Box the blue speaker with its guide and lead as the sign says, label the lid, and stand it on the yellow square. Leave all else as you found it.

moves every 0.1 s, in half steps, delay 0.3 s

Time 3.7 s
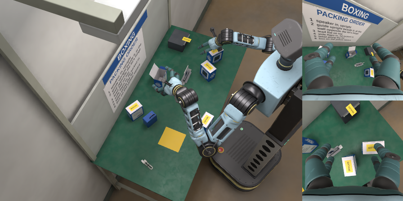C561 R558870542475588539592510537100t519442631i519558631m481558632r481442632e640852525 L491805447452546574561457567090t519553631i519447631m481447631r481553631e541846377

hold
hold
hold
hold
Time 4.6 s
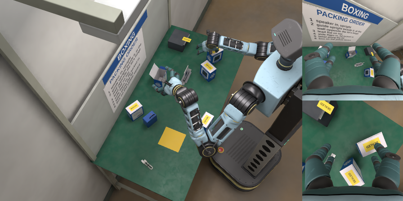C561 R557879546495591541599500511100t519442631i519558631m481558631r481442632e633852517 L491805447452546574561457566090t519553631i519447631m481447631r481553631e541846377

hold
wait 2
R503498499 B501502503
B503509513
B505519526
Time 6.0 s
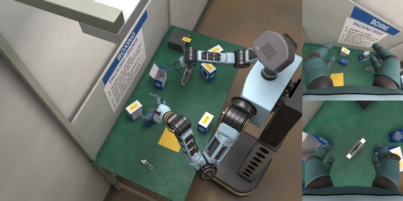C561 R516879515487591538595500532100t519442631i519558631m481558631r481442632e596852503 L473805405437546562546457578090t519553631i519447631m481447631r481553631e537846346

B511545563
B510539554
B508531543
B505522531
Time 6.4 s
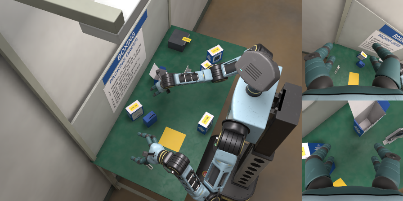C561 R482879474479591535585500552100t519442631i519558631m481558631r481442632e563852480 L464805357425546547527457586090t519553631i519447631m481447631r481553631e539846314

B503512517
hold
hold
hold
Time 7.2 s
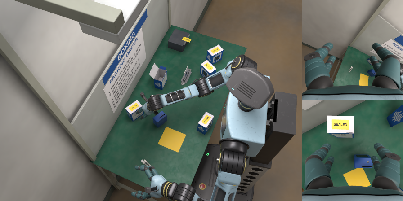C561 R466879444474591531577500564100t519442631i519558631m481558631r481442632e544852461 L465804327419546536515457589090t519553631i519447631m481447631r481553631e545846294

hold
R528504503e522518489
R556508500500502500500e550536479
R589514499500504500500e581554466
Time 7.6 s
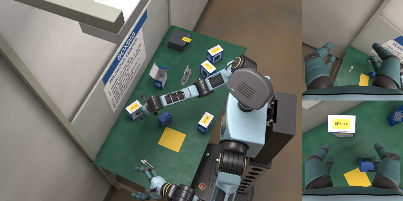C561 R465879443474591531577500564100t519442631i519558631m481558631r481442632e544852461 L465805325419546536515457589090t519553631i519447631m481447631r481553631e545846294

R608518500500506500500e601556458
R606518501500506500500e599548457
R587514503500506500500e583534462
R554510504e551518475
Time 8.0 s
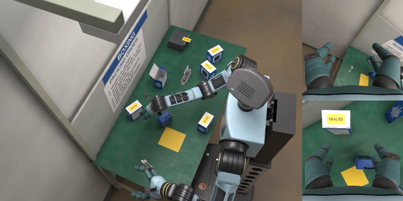C561 R475881443474591531577501563100t519442631i519558631m481558631r481442632e556860457 L465805326419546536515457589090t519553631i519447631m481447631r481553631e545846294

hold
R511502501
hold
hold
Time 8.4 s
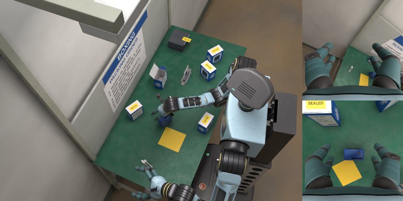C561 R487883443474591531579501561100t519442631i519558631m481558631r481442632e566864453 L465804326419546536515457589090t519553631i519447631m481447631r481553631e545846294

hold
hold
R501518503t500505500i500496500m500496500r500504500e508502489
R500538504501502498500e518502478
R499552506t500505500e525504470
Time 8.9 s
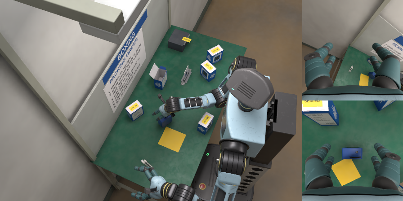C561 R489883443475591532579501561100t519442631i519558631m481558631r481442632e567864452 L465805326419546536515457589090t519553631i519447631m481447631r481553631e545846294

R499556506t500501500i500499500m500499500r500501500e526502468
R499552506t500507501i500491501m500491501r500509501e522504480
R500546504t500501500i500498499m500498499r500502499
R500530504t500506501i500492501m500492501r500508501
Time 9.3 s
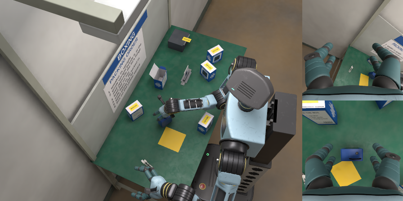C561 R488889444476592532580500560091t519447631i519554632m481554632r481446632e570865448 L465805326419546536515457589090t519553631i519447631m481447631r481553631e545846294

Rt500498499i500502499m500502499r500498499
hold
hold
hold
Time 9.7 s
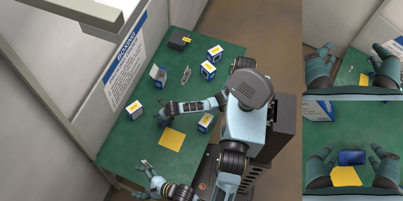C561 R488896444476592532580499560083t519451632i519549632m481549632r481451632e572865447 L465805326419546536515457589090t519553631i519447631m481447631r481553631e545846294

Rm500492500r500508500
Rm500483501r500517501
Rm500483500r500517500
Rm500484499r500517499
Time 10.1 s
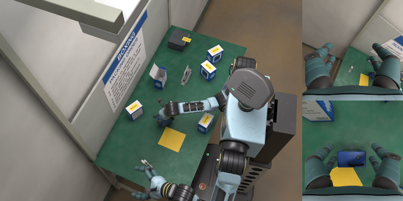C561 R488897444476591532580500560087t519449631i519551631m481551631r481449631e572865447 L465805326419546536515457589090t519553631i519447631m481447631r481553631e545846294

Rm500483499r500517499
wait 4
R504476502501498503500 L486514522499506502500
R501452503503494508500 L467532546499514506500
R500434504505482521500 L448554572499522511500
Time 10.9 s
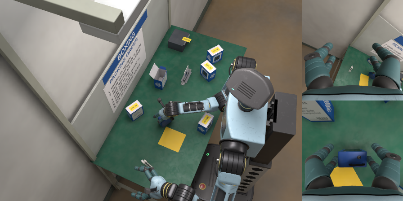C561 R488897444476591532580500560087t519449631i519551631m481543632r481456631e572865447 L465805326419546536515457589090t519553631i519447631m481447631r481553631e545846294

R496432507508468536500 L439570590498528512500
R495432509513456548500 L445582604497532514500
R494434511515450553500e569510584 L461592613498536517500
R492432511515446553500e565502595 L484598616497538519500
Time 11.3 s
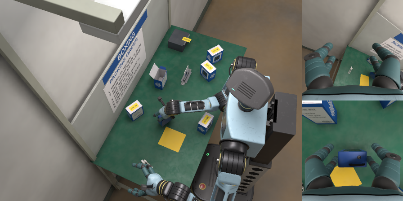C561 R487891445471590533577502563087t519449631i519552631m481543632r481456631e573865448 L460809332420545541521458588090t519553631i519447631m481447631r481553631e545847295

R490428511514446546500e550494599 L508604613497540519500
R487422511510448515500e490490574 L532604607497542519500
R483418511508454480500e420486540 L552604602498542517500
R480420512507460452500e365480508 L567602596498542517500
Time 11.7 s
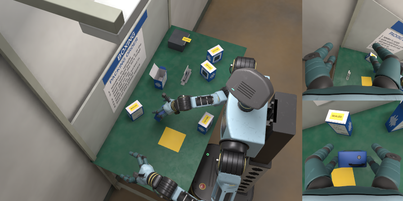C561 R485879446439574527555516582087t519449631i519552631m481543632r481456631e584867460 L452824350426539555542462583090t519553631i519447631m481447631r481553631e547853301

R480426508506466437500e344466488 L576602592498540517500
R484436501505472444500e351452503 L580602589498540517500
R488446496504478454500e365414589 L577600590498540517500
R498468504502488470500e406418611 L569602597498542517500
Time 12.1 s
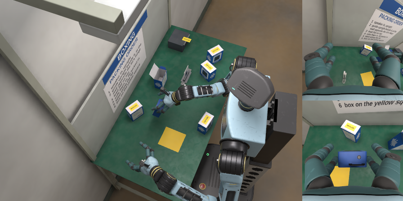C561 R482865448438578512529508595087t519449631i519552631m481543632r481456631e570864468 L461843370439532573566470569090t519553631i519447631m481447631r481553631e561858307

Re448440586 L557604602498542517500
L543606608498544517500
R503498506 L533606610495544518500
L525606611495544518500
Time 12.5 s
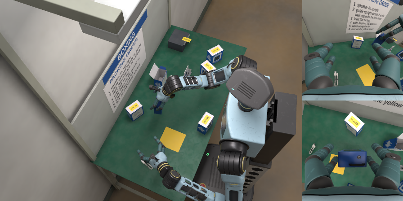C561 R480858447456590508518500598087t519449631i519552631m481543632r481456631e554855478 L472858383452528583581477554090t519553631i519447631m481447631r481553631e567858309

L521606610495542518500
L520604612496542516500
L519600610496542516500
L518586595496536516500
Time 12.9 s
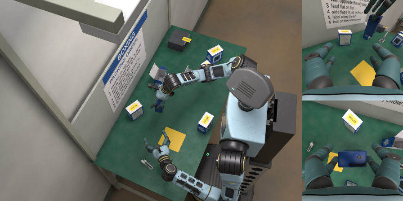C561 R480857449460591507518500598087t519449631i519552631m481543632r481456631e552851483 L478876401471526592593487533090t519553631i519447631m481447631r481553631e562862316

L515568575497530514500
L510542546
hold
L503506506
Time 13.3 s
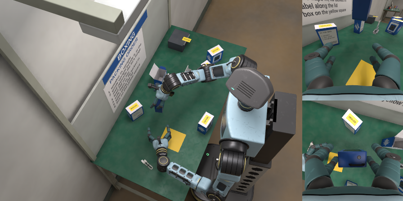C561 R480858449460591507518500598087t519449631i519552631m481543632r481456631e552851483 L482895421493525597600498508090t519553631i519447631m481447631r481553631e549866331

hold
hold
hold
hold
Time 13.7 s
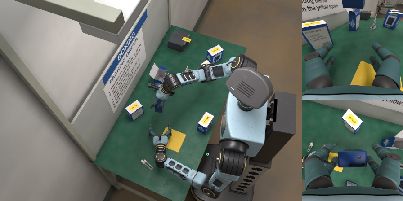C561 R480858449460591507518500598087t519449631i519552631m481543632r481456631e552851483 L482899425497526597600500503090t519553631i519447631m481447631r481553631e547866333

L501498498
R504498497 L499500497
hold
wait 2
B500499499
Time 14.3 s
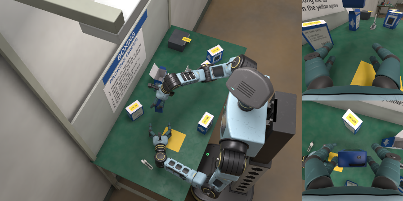C561 R480858449460591507518500598087t519449631i519552631m481543632r481456631e552851483 L482899425497526597600500503090t519553631i519447631m481447631r481553631e547866334

L503498499 B503492494
B508479485
B514465474
B518455466
B520449462
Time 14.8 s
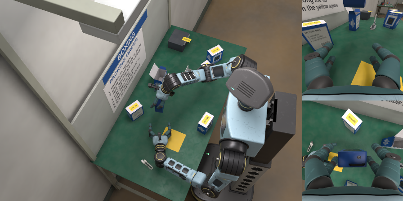C561 R481857451460591508519500598087t519449631i519552631m481543632r481456631e553851488 L482899428499525597600500501090t519553631i519447631m481447631r481553631e545866339

B519448461
B518452464
B515462471
R503496490 B510474481
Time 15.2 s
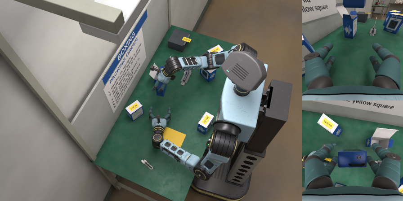C561 R483858481461591511528500596087t519449631i519552631m481543632r481456631e559851507 L483899457507526596600500493090t519553631i519447631m481447631r481553631e539866359

B504489491
hold
hold
hold
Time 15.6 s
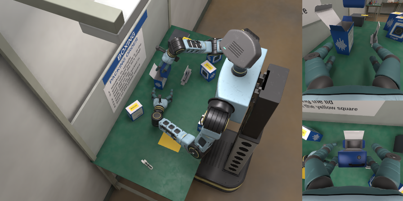C561 R490858509462591514536501593087t519449631i519552631m481543632r481456631e566851527 L487899485516526595599500484090t519553631i519447631m481447631r481553631e534866381

hold
hold
hold
hold
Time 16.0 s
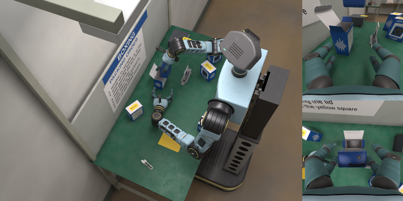C561 R490857507462591515537500593087t519449631i519552631m481543632r481456631e567851528 L487899484516526595599500484090t519553631i519447631m481447631r481553631e534866382

hold
hold
hold
hold
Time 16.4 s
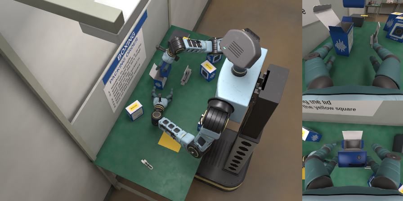C561 R490858508462591515537500593087t519449631i519552631m481543632r481456631e567851528 L487899485516526595599500483090t519553631i519447631m481447631r481553631e534866382

R502512501 L484498510
R504522502 L466498518
R503522504 L453496525
L454496523
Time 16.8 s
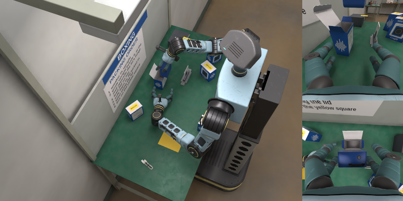C561 R490858508462591515537500593087t519449631i519552631m481543632r481456631e567851528 L487899485516526595599500483090t519553631i519447631m481447631r481553631e534866382

R502504501 L467496516
hold
hold
hold
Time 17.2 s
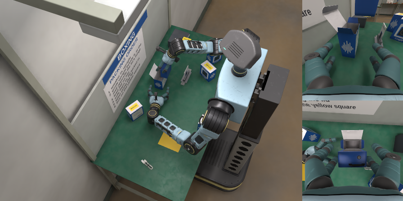C561 R490861509462591515537500593087t519449631i519552631m481543632r481456631e569852528 L481899488516526595599500483090t519553631i519447631m481447631r481553631e528865387

hold
hold
R483508507 L504510518t500494500i500505500m500505500r500495500
R464518513 L508520536
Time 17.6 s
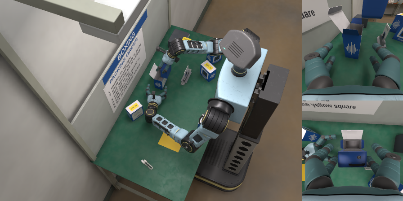C561 R490861508462591515537500593087t519449631i519552631m481543632r481456631e569852528 L479899489516526595599500483090t519553631i519447631m481447631r481553631e526864389

R450530519501500498500 L511526551t500494500i500505500m500505500r500495500
R450536519 L511524556t500494500i500505500m500505500r500495500
R464544513 L512520554t500494500i500505500m500505500r500495500
R483550507 L512514547t500494500i500505500m500505500r500495500
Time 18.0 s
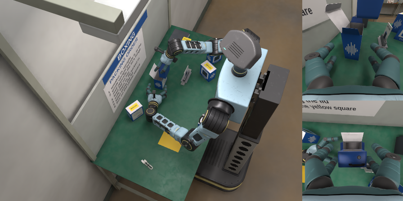C561 R486863510462591515537500593087t519449631i519552631m481543632r481456631e568852528 L479901493516526595599500483082t519548631i519450631m481450631r481550631e526864391

R496554503 L508508531t500494500i500505500m500505500r500495500
R502556501 L506504514498500499500t500494500i500505500m500505500r500495500
R501554498e518508500 L503500504t500495500i500505500m500505500r500495500
R501554498 Lt500495500i500505500m500505500r500495500
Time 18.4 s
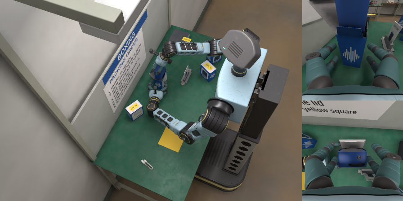C561 R480871512463592515537499593087t519449631i519552631m481543632r481456631e566852526 L481904502516525595599500483069t519541631i519456631m481456631r481544631e524862400

R501548498 Lt500495500i500505500m500505500r500495500
R501542498496502498500 L503496499498500499500t500495500i500505500m500505500r500495500
R498524499494502486500 L509490496496500486500t500495500i500505500m500505500r500495500
R496506498488500471500 L516486490490500472500t500501500i500505500m500499500r500495500
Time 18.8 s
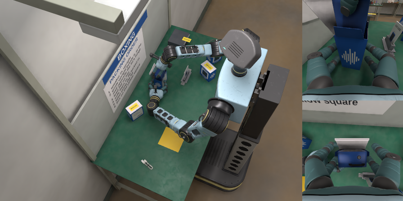C561 R480881512463591515537499593087t519449631i519552631m481543632r481456631e570854526 L481905503516526595599500483057t519534631i519461631m481461631r481539631e524862402

R501496494485500460500 L528484481486500461500i500500499m500499500r500495500
R509496487484500458500 L538486475484500458500i500499500r500495500
R522500475484500458500 L550490465482500457500i500499500r500495500
R533504468484500458500 L560490459484502458500r500495500
